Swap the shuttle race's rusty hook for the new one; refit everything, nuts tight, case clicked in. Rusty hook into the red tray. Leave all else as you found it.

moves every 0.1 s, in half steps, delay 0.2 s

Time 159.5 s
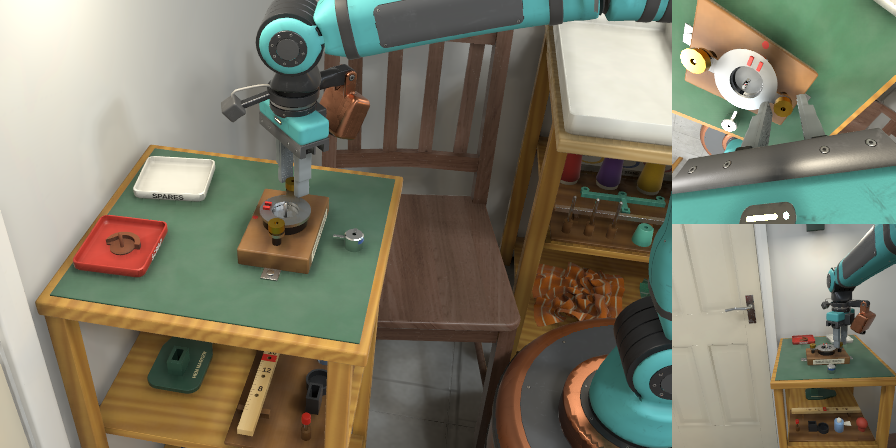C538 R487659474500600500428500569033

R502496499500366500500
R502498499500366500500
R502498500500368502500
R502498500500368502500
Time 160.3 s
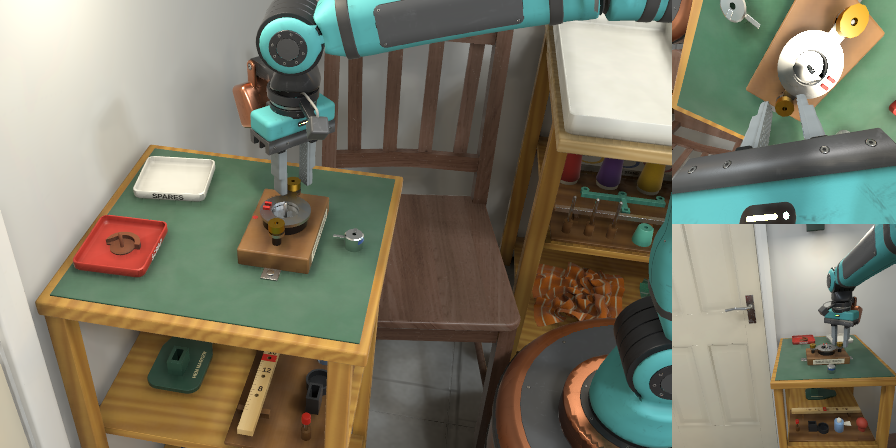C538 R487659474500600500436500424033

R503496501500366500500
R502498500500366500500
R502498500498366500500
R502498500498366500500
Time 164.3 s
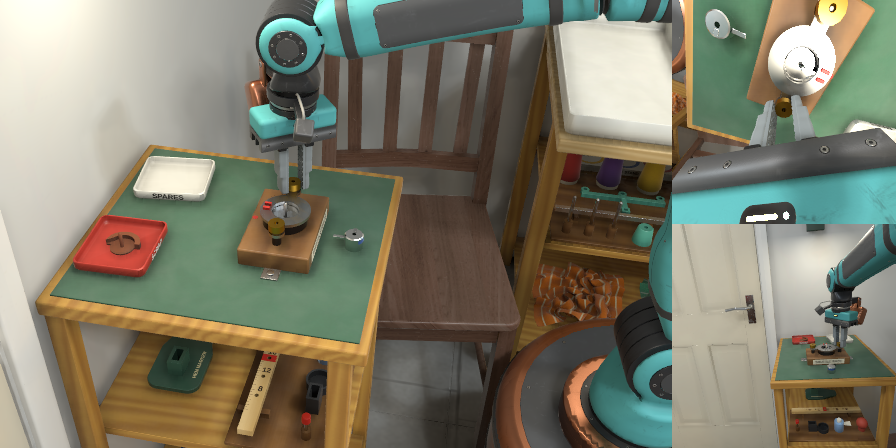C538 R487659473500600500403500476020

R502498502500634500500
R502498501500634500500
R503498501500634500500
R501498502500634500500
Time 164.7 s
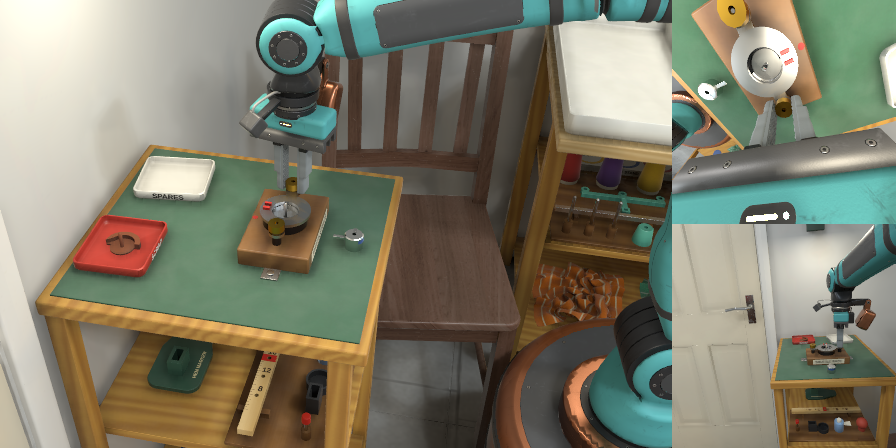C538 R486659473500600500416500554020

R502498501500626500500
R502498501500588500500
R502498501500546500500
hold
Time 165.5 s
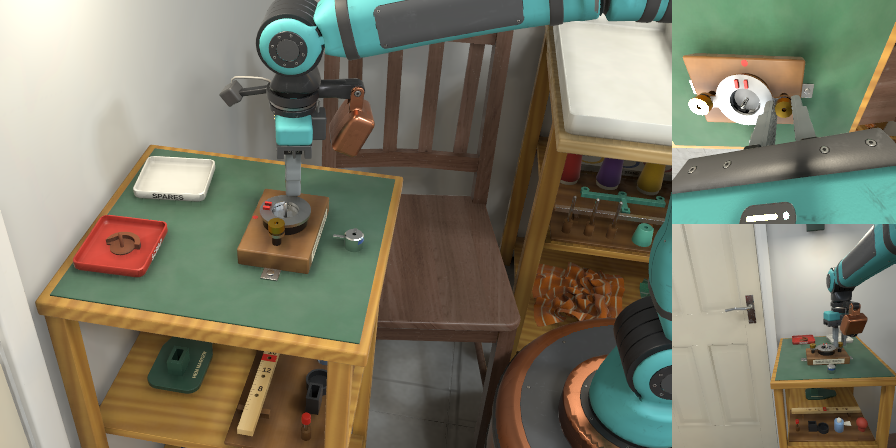C538 R486659474500600500491500600020

R502498500500418500500
R502498500500392500500
R503498499500374500500
R503498499500368500500
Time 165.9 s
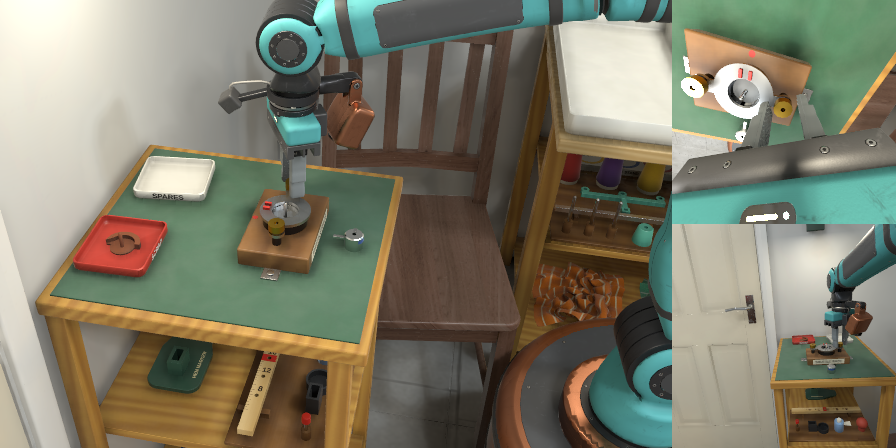C538 R486659474500600500452500588033

R503496500500366500500
R503496500501366502500
R502498499501366502500
R502498499500366500500
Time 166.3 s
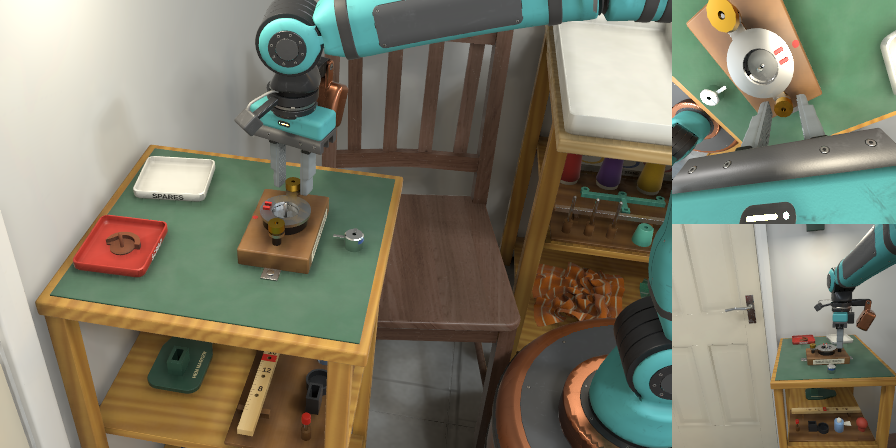C538 R486659474500600500403500525033

R502498500500366500500
R502498500500366500500
R503498499500366500500
R503498499500366500500
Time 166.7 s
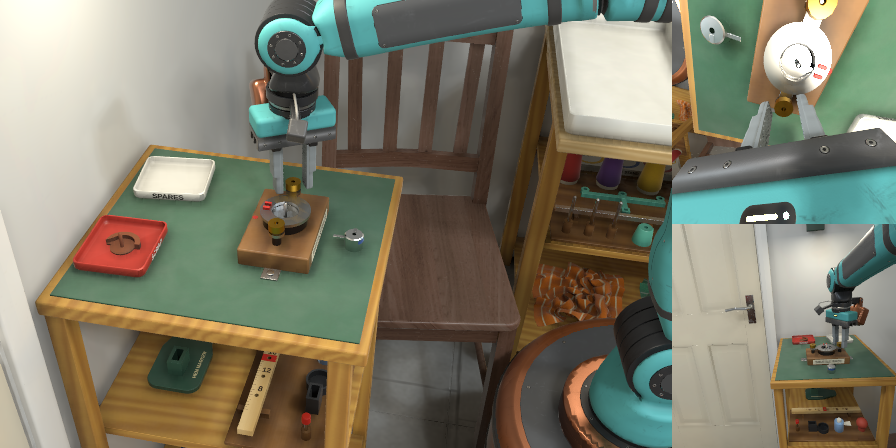C538 R487659474500600500415500447033

R501498499500366500500
R503496501498366501500
R502496499498366501500
R502498502500368502500
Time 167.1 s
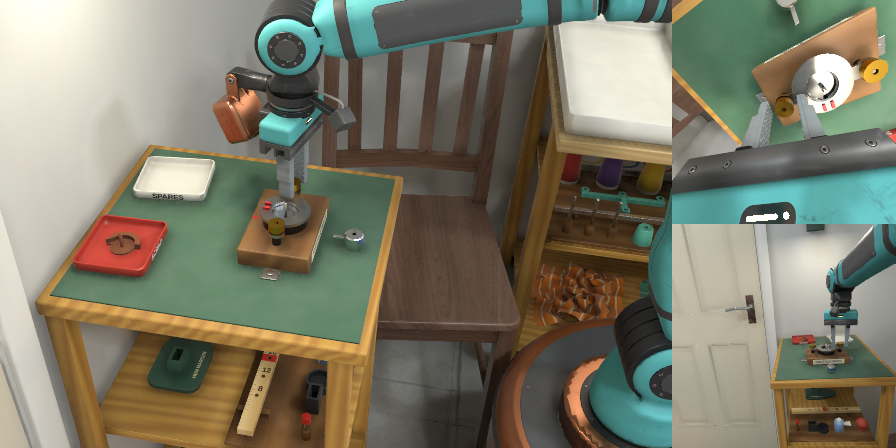C538 R487659474501600500492500400033

R500498500500368502500
R502498500500366500500
R500496500500366500500
R502498501500366500500
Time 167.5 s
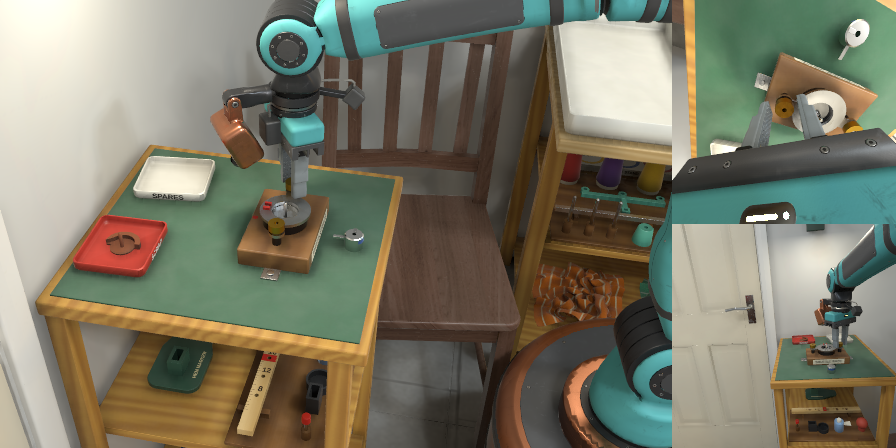C538 R487659474500600500567500426033

R501498499500366500500
R502498499500366500500
R502498499500366500500
R502498500500366500500
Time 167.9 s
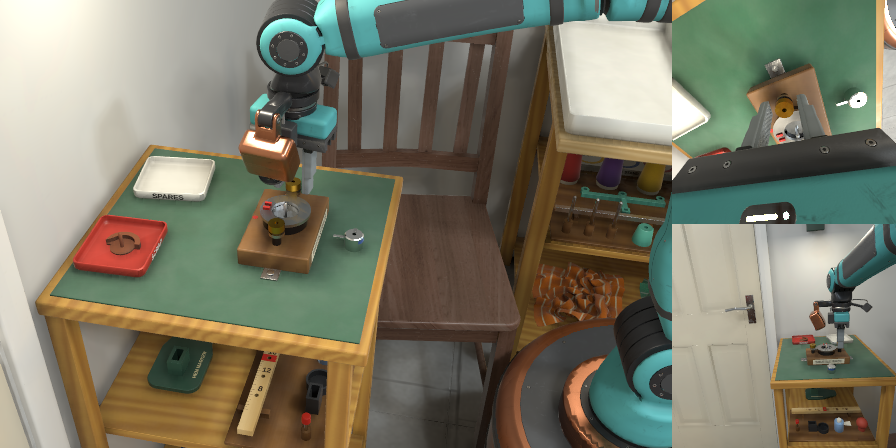C538 R487659474500600500599500488033

R502498500500366498500
R502498501501374498500
R500498500500412500500
R501496498500456500500
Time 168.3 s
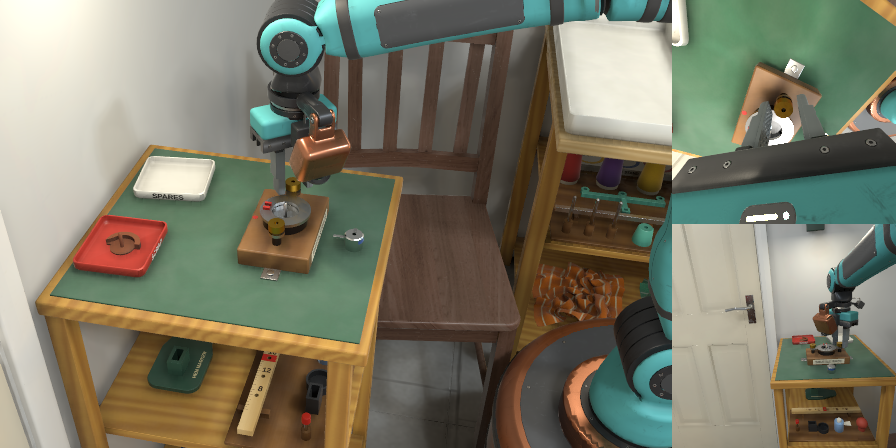C538 R487659474500600500577500563033

R501496499
hold
hold
R503498500500520500467
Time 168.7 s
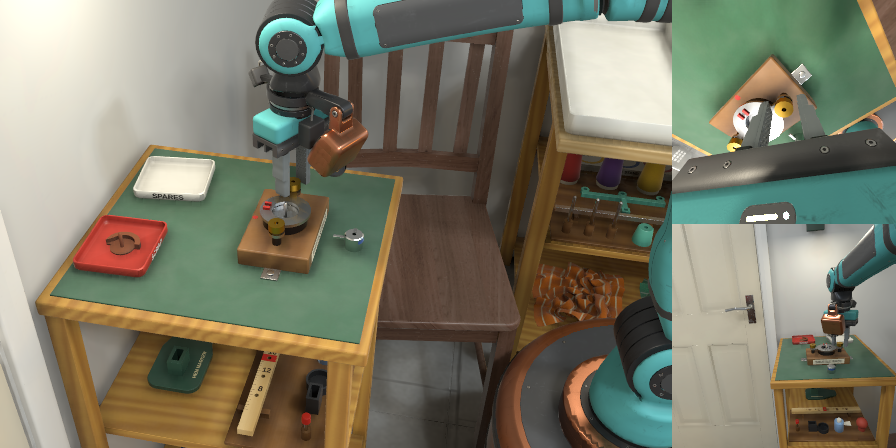C538 R486659474500600500564500577033

R503498500500546500500
R503498500500582500500
R503498500500610500500
R503498500500626500500
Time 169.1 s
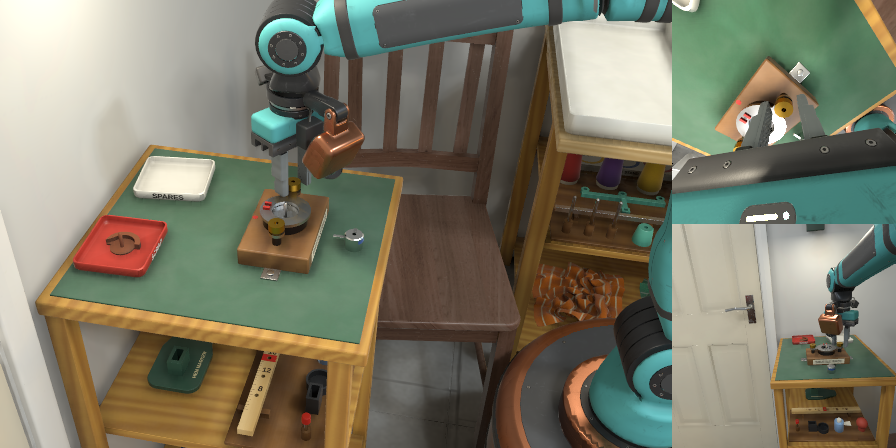C538 R487659474500600500580500560033

R503498499500632500500
R502498499500632500500
R502498500500634500500
R502498500500634500500
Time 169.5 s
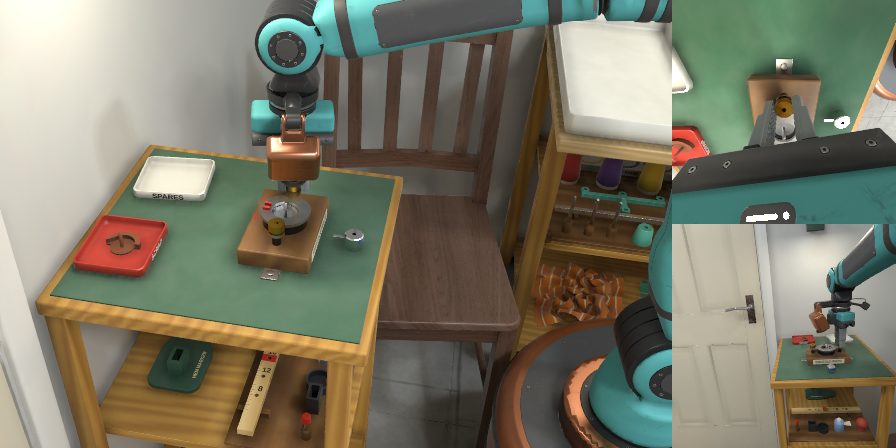C538 R487659474500600500599500486022

R502498499500634500500
R502498499500634500500
R500498500500634500500
R502498501500634500500
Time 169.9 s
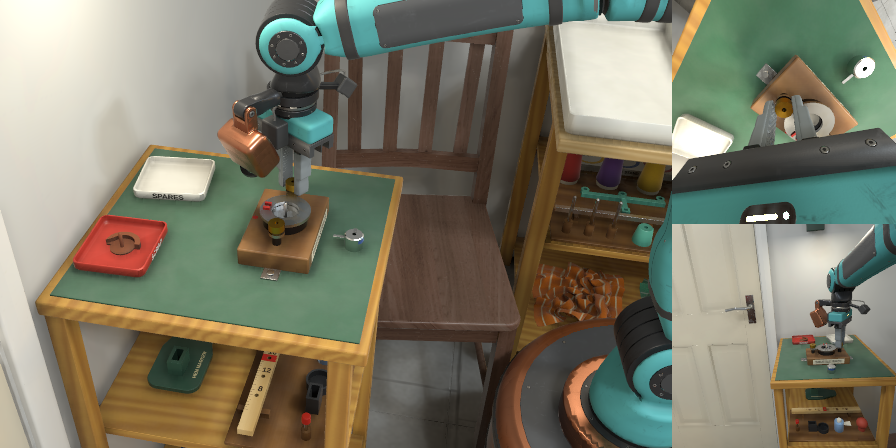C538 R487659474500600500558500418022

R502498501502634501500
R502498500500634500500
R500498500500634500500
R500498502500634500500
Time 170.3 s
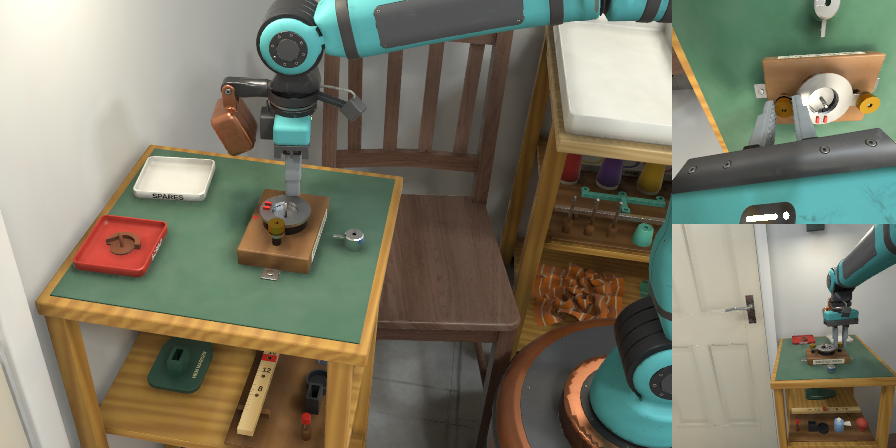C538 R487659474500600500480500402022

R501498502500634500500
R501498502500634500500
R501498501500634500500
R502498501500632500500
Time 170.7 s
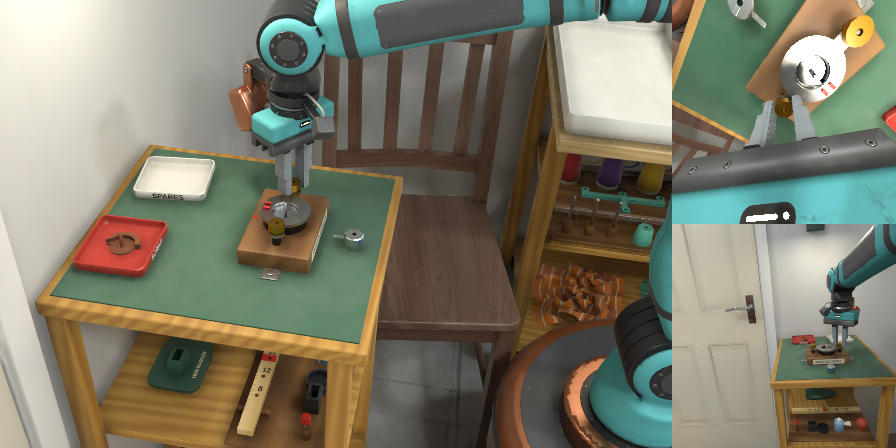C538 R487659473500600500415500448022

R501498503500632500500
R502498502500634500500
R502498502500634500500
R502498501500634500500
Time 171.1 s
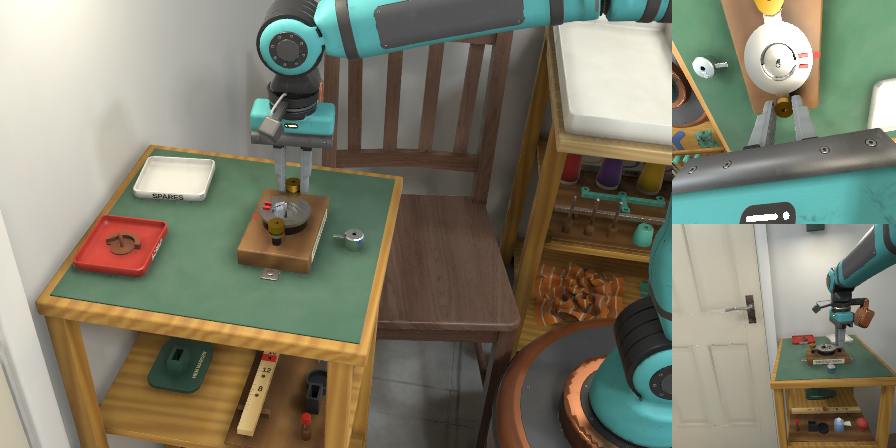C538 R486659473500600500403500526022

R503498501500634500500
R504498502500634500500
R503498503500626500500
R504498502500588500500
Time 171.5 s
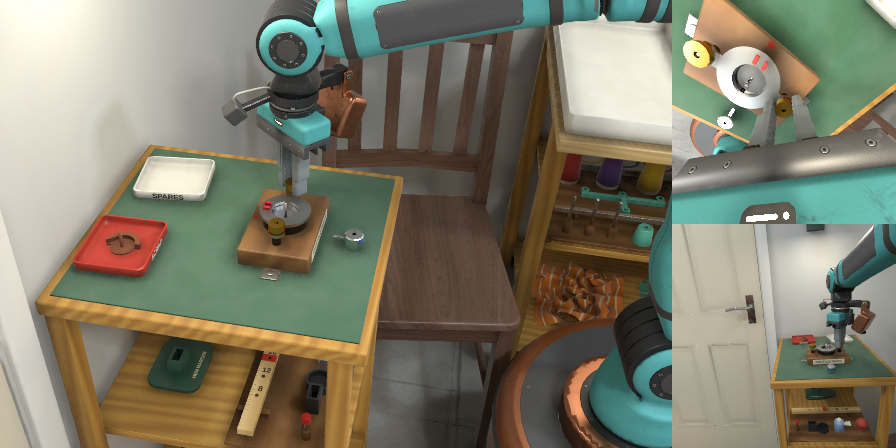C538 R486659474500600500462500593022

hold
R504498501500514500500
hold
hold
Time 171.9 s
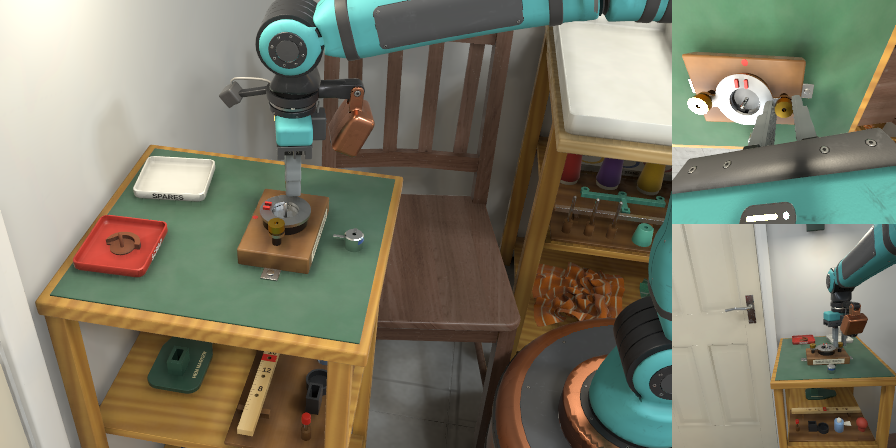C538 R486659474500600500491500600022

hold
R504498500500478500511
R504498500500452500500
R504498500500416500500
R502498500500390500500
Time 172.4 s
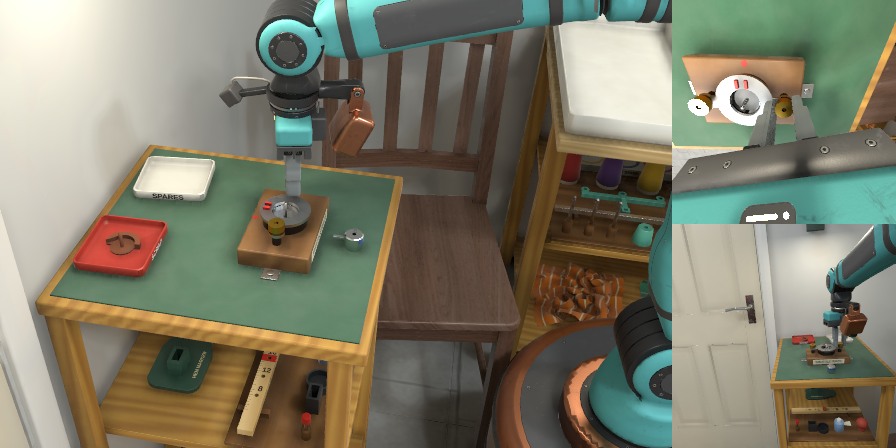C538 R487659474500600500485500599033

R500498500500372500500
R500498500500366500500
R501498498500366500500
R503498500500366500500
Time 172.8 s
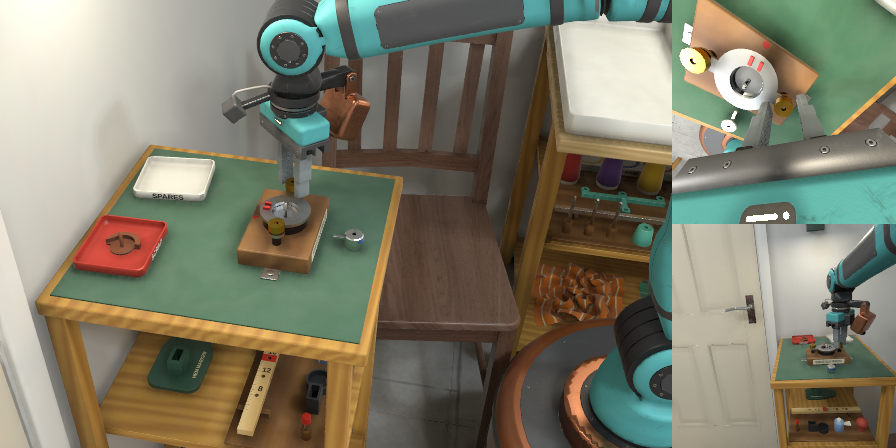C538 R487660474500600500428500569033

R502498499500366500500
R502498500500364500500
R502496500500364500500
R502496500500364500500
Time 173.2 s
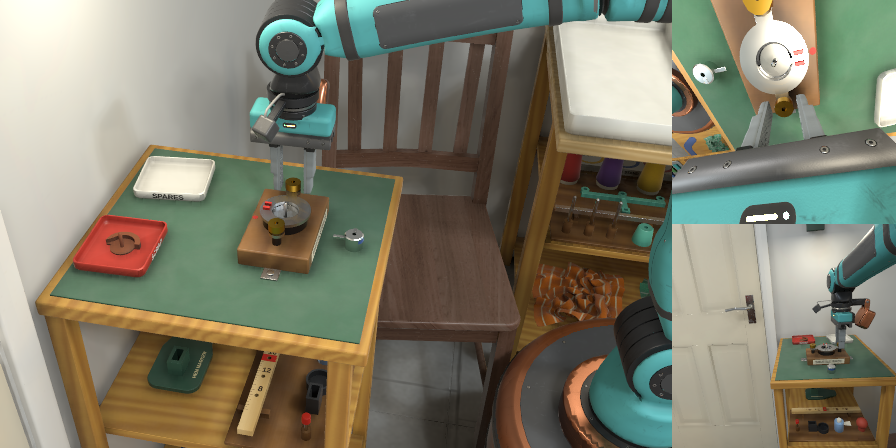C538 R487660474500600500400500494033

R502496501499366502500
R503498499499366502500
R503498500499366501500
R502498499500366500500
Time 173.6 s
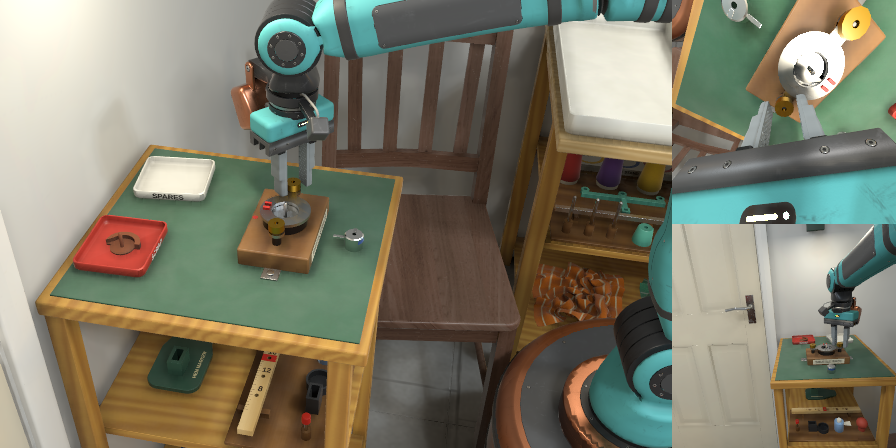C538 R487659474500600500445500416033

R502498499500366500500
R502498500500366500500
R502498500500366502500
R502498500500366502500
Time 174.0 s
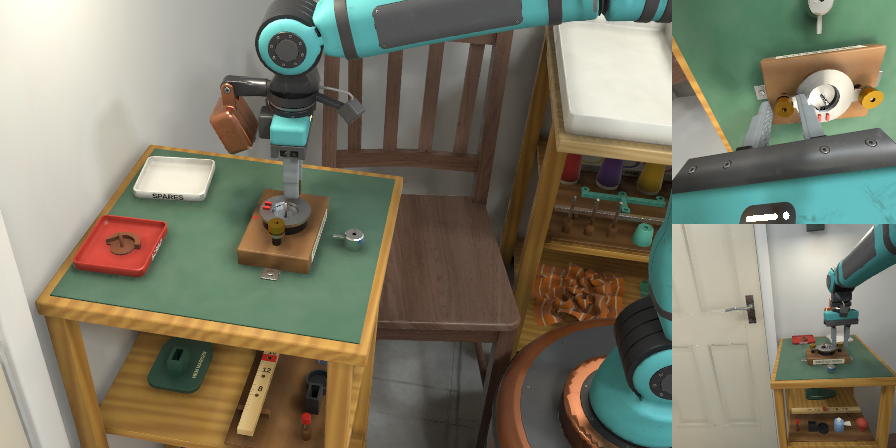C538 R487660474500600500524500403033

R502498501500364500500
R500498500500364500500
R500498500500366500500
R502498499500374500500
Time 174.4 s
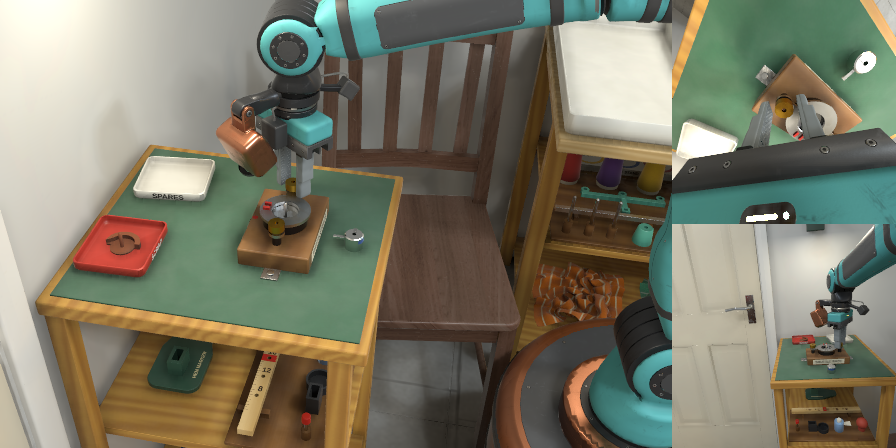C538 R487660474500600500582500443033

R502496499500412500500
R502496500500454500500
hold
hold
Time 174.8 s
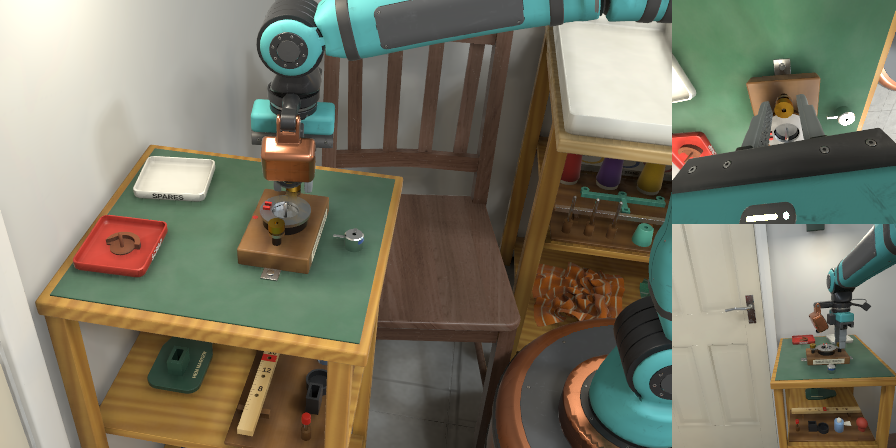C538 R487659474500600500600500507033

hold
R502498498500500500467
hold
hold
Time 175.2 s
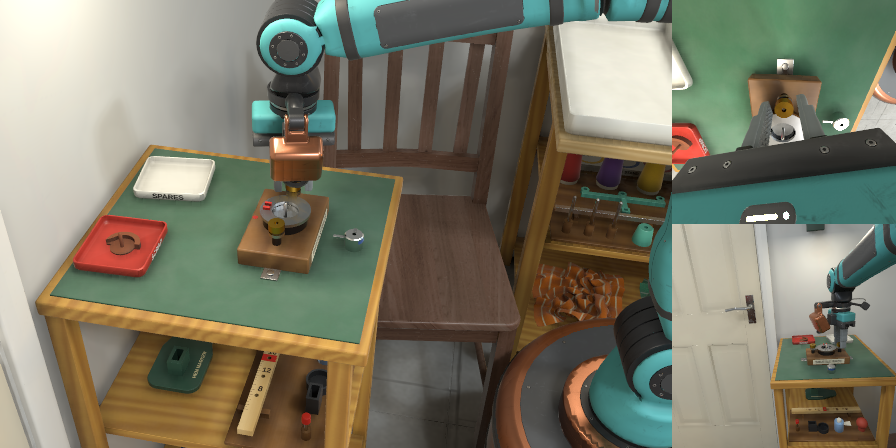C538 R487659474500600500600500510022

R502498500
R502498500500504500500
R502498500500522500500
R502498500500544500500
R502498500500580500500
